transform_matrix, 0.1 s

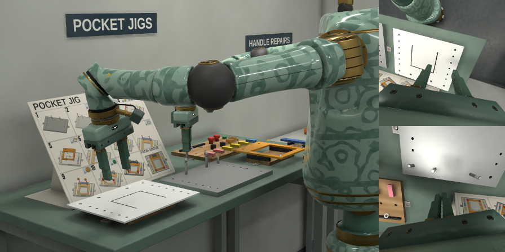R 531 -141 75, 0 -1 -100, -1 100 -1, 6. L 533 352 134, -8 -19 -98, 34 92 -21, 50. Base. Camera -39 1518 479, 31 -93 -19, -95 -32 -2
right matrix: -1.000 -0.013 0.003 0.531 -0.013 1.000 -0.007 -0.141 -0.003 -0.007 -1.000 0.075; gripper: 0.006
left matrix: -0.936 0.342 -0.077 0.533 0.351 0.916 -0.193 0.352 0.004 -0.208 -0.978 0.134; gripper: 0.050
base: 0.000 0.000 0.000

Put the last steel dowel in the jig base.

right matrix: -1.000 -0.014 0.005 0.529 -0.014 1.000 -0.003 -0.089 -0.005 -0.003 -1.000 0.075; gripper: 0.000
left matrix: -0.936 0.342 -0.077 0.533 0.351 0.916 -0.194 0.352 0.004 -0.209 -0.978 0.134
